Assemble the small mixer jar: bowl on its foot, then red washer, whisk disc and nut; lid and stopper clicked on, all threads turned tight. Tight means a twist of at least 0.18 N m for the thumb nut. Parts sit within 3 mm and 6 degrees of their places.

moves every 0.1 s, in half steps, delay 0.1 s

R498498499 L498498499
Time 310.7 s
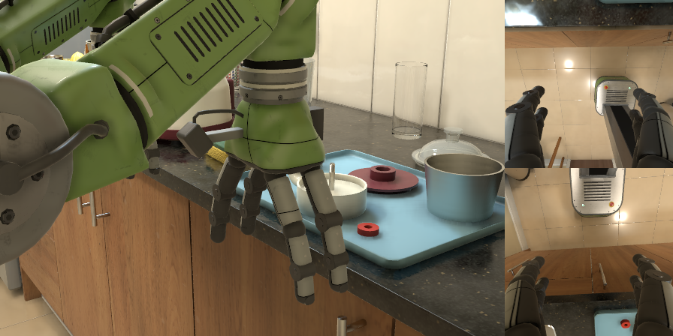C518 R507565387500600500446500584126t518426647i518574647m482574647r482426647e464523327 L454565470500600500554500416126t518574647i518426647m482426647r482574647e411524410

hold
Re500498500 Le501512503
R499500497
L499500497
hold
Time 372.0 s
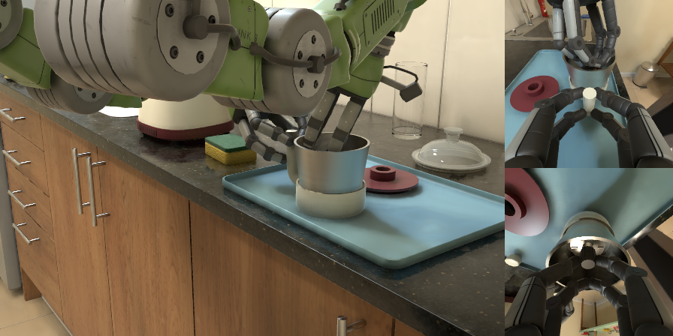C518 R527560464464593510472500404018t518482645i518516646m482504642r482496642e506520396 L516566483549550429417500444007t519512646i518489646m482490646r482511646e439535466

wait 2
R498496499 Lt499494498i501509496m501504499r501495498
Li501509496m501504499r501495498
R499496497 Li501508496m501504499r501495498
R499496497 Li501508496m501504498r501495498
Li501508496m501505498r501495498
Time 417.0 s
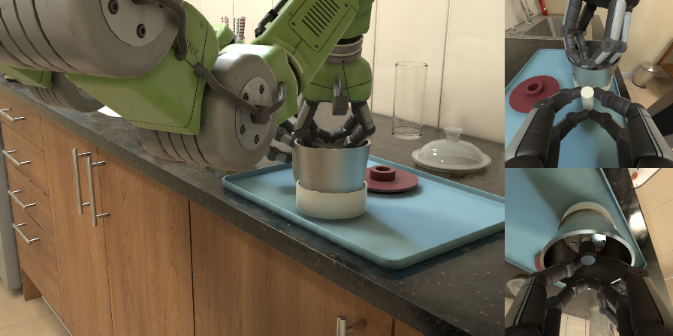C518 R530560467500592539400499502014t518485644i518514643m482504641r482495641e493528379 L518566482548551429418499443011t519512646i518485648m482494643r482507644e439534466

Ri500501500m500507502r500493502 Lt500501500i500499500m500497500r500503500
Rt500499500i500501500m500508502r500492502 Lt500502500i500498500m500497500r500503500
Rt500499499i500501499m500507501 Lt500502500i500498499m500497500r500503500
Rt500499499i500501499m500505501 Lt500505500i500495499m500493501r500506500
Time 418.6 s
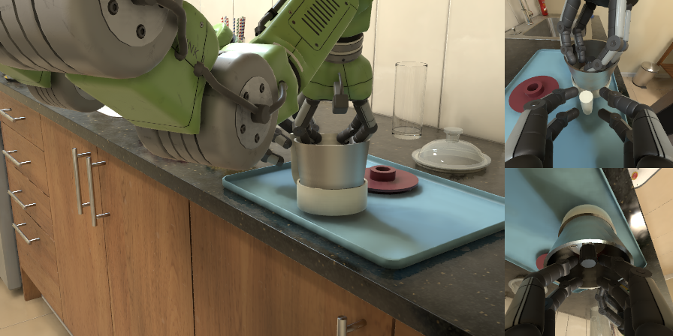C518 R530560467500592539400499502029t518477647i518522647m482520646r482482645e493528379 L517566482549551429418499443030t519522647i518477646m482478647r482523646e439534466

R510456507496510498500m500508502r500491503 L449488516502500496500
R527446521496534500500i500501500r500493502 L432492487i500501500
R544452537495562502500t500498500i500501499m500503500r500497500 L427500450
R550474542495580502500t500492500i500506499m500505499r500495499 L437508435
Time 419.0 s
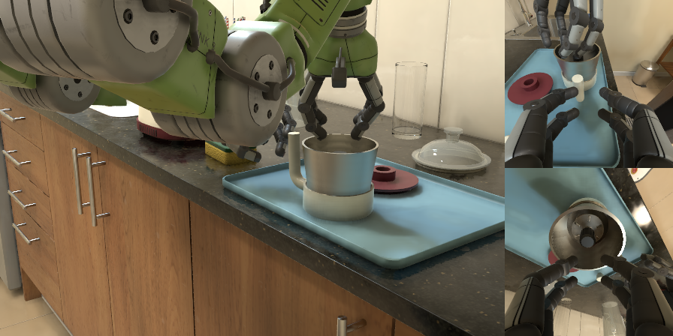C518 R536551471509594534404500527033t518476647i518525647m482527647r482473648e497522387 L505565480550551430418501443030t519522647i518477646m482478647r482523646e431535459

R551498541495588502500t500490500i500509499m500507499r500493499 L456508443
R548520537496590503500i500508500 L478504465
R547528539495590504500
R547536539497590505500t500498500
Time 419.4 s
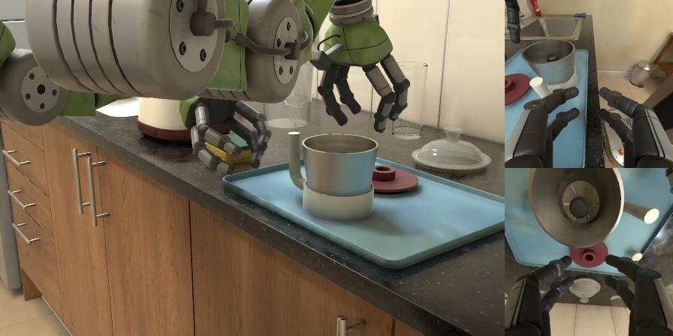C518 R547554479524595518440500580051t518467647i518533647m482534647r482466647e502516401 L499565472550551430418501443029t519522647i518477646m482478647r482523646e426536451

R546540538498588504500t500499500 L501500498
R541542533500574504500 L499500497
R535536528501556503500
R522524514502532501500
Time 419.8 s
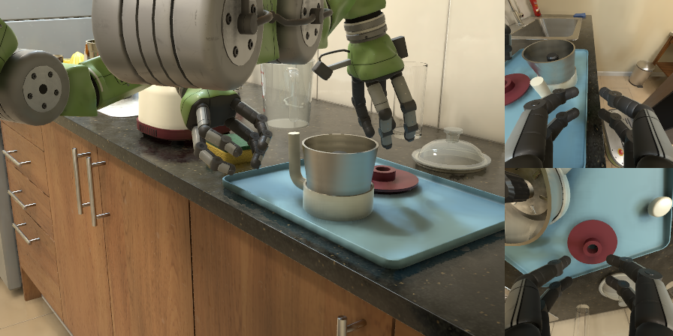C518 R556562487526597502490500599052t518466647i518534647m482534647r482466647e508510415 L499566472549551429418501443029t519522647i518477646m482478647r482523646e426536451

R508508502502512501500
hold
hold
hold
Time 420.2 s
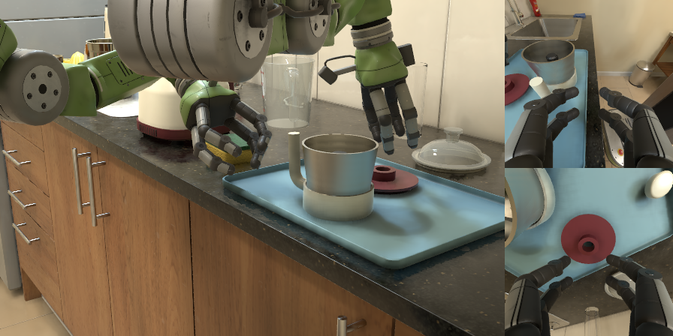C518 R557563487526597501495500600052t518466647i518534647m482534647r482466647e509509417 L499566472549551429418501443029t519522647i518477646m482478647r482523646e426536451

hold
hold
hold
R501500498
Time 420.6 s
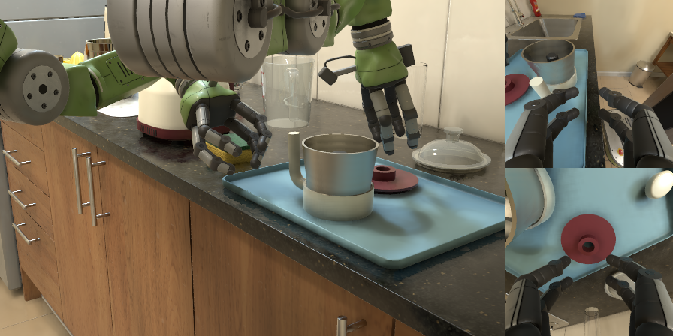C518 R557563488526597502495500600052t518466647i518534647m482534647r482466647e509509416 L499566472549551429418501443029t519522647i518477646m482478647r482523646e426536451

hold
hold
hold
R499528497
R499554497
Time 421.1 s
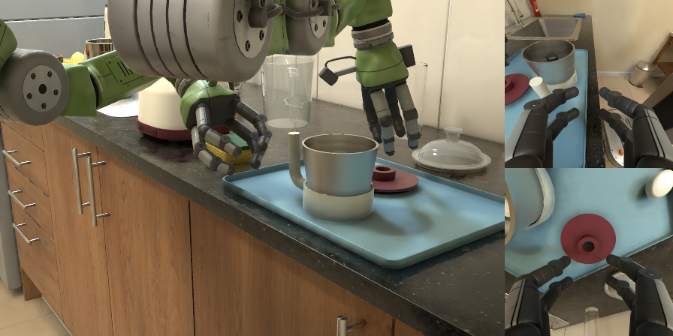C518 R558564488526597502495500600052t518466647i518534647m482534647r482466647e509510417 L499566472549551429418501443029t519522647i518477646m482478647r482523646e426536451

R499556497
R500538500
R499520497501500498500
hold
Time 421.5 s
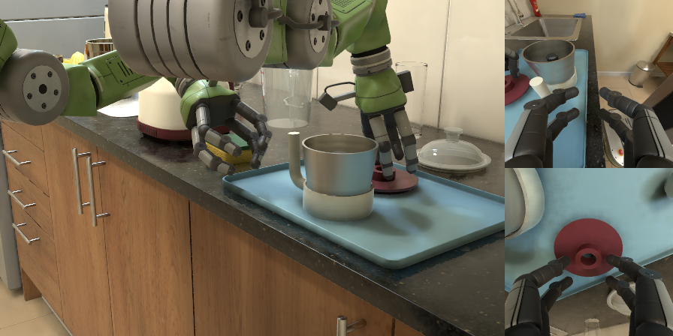C518 R558575488526597501495500600052t518466647i518534647m482534647r482466647e509514416 L499566472549551429418501443029t519522647i518477646m482478647r482523646e426536451

hold
Rt500503500i500497500m500497500r500503500
Rt500508500i500491500m500492500r500509500
Rt500512500i500488500m500488500r500512500
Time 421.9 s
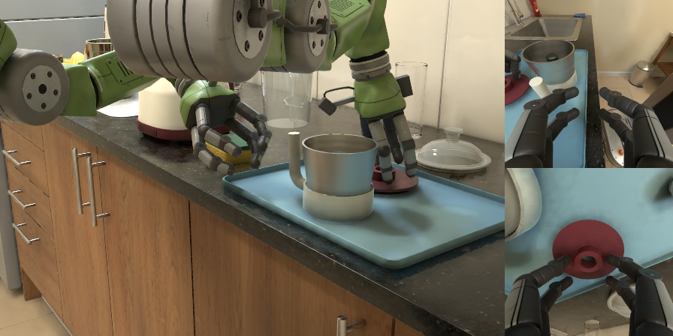C518 R557575487526596502495500600050t518467647i518533647m482533647r482467647e509514416 L499566472549551429418501443029t519522647i518477646m482478647r482523646e426536451

Rt500503499i500496499m500496499r500504499
Rt500511497i500483495m500483495r500517495
Rt500521492i500470487m500472488r500529488
Rt500528488i500461481m500464482r500537482
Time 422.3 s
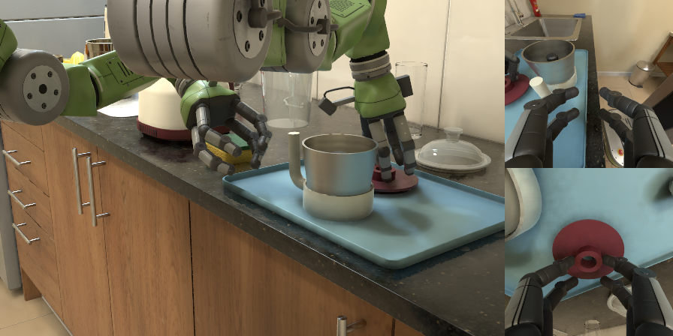C518 R557575488526597502495500600034t518474646i518524646m482519644r482481645e509514416 L499566472549551429418501443029t519522647i518477646m482478647r482523646e426536451

Ri500463482m500475487r500525487
Rt500530487i500460480m500482491r500518490
Ri500460481r500518491
hold
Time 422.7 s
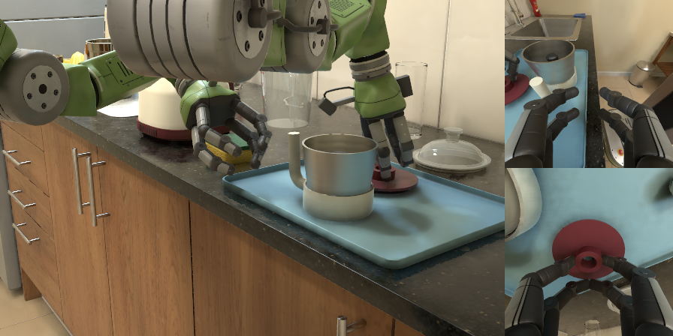C518 R557575488526596502495500600032t518476646i518524646m482505639r482495639e509514416 L499566472549551429418501443029t519522647i518477646m482478647r482523646e426536451

hold
hold
hold
R499496497t500527489
hold
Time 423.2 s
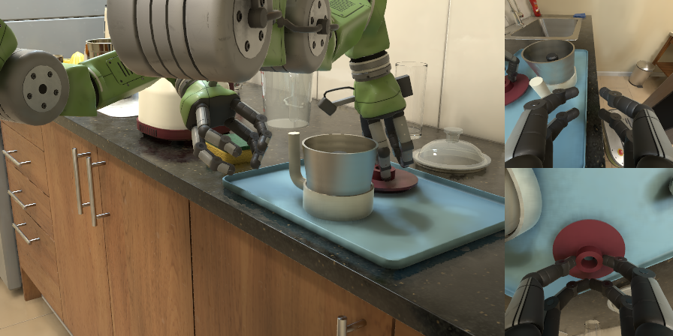C518 R557575488526596502495500600032t518477646i518525646m482506640r482495640e509514416 L499566472549551429418501443029t519522647i518477646m482478647r482523646e426536451

Ri500461481m500483491r500517490
Rt500527489i500461482m500484492r500516491
Rt500526489i500462482r500515491
R499488497t500525490i500464484m500486493r500514493
R499466497t500524491i500465485m500487494r500513494
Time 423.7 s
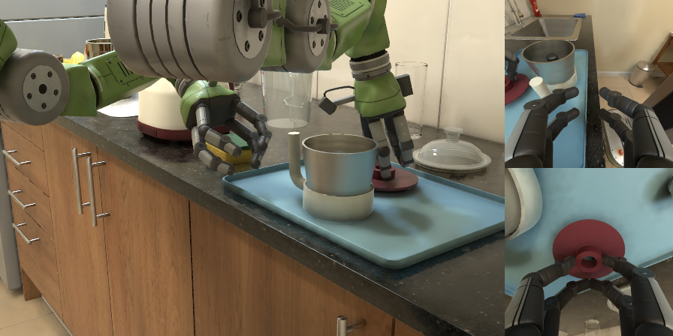C518 R558574487526596502495500600032t518476646i518524646m482506640r482495640e509514416 L499566472549551429418501443029t519522647i518477646m482478647r482523646e426536451

R497436496500508500500r500512494
R497406496500520500500t500523491i500466485m500488494
R490388490500532500500t500522492i500468487m500489495r500511494
R478382477499540502500t500521492i500469488m500491496r500509495
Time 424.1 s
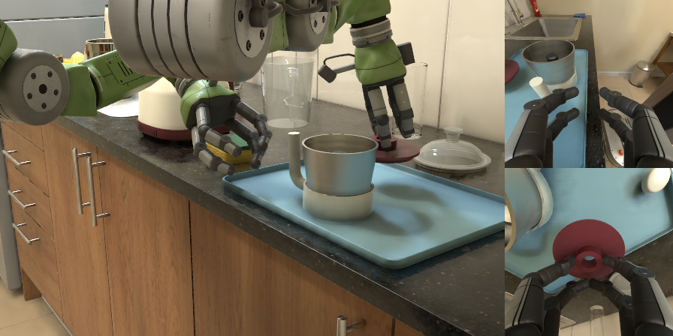C518 R557556487526596499508499600032t518476646i518524646m482506641r482495641e509505417 L499566472549551429418501443029t519522647i518477646m482478647r482523646e426536451

R467398464499536502500t500520493i500471489m500492496r500508496
R462426457500528500500m500493496r500507496
R470458463498516499500t500519494i500472490m500493497
R486482479497508501500i500473490m500494497r500506497
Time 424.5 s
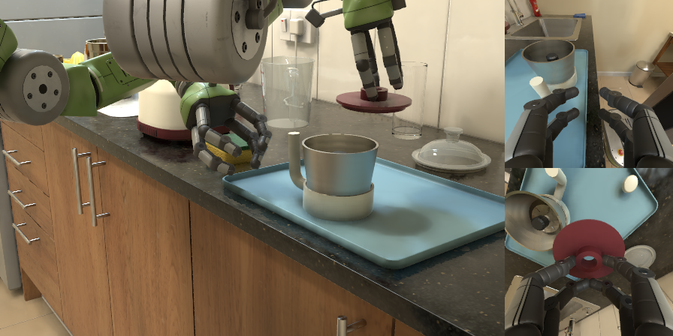C518 R550540479526596494528499596033t518476646i518525646m482506641r482494641e505497414 L499566472549550429418501443029t519522647i518477646m482478647r482523646e426536451

hold
Rt500517494i500475491m500496498r500504498
R498500499t500515495i500477492m500498499r500502499
Rt500514495i500479493m500500501r500501500
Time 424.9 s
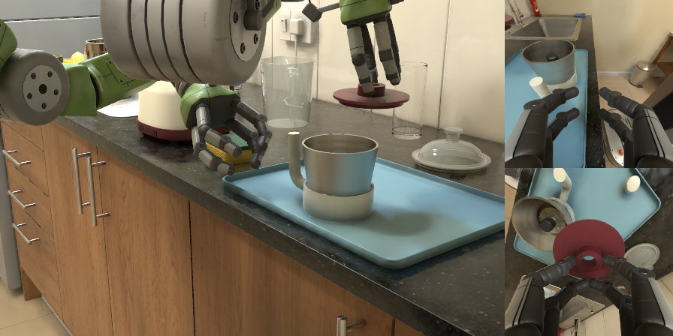C518 R550540479525597492529500596033t518476647i518525646m482506641r482494641e505496414 L499566472549551429418501443029t519522647i518477646m482478647r482523646e426536452

Ri500480494r500499500
Rt500514496
Rm500500499
R497500494t500513496i500481494e501510498
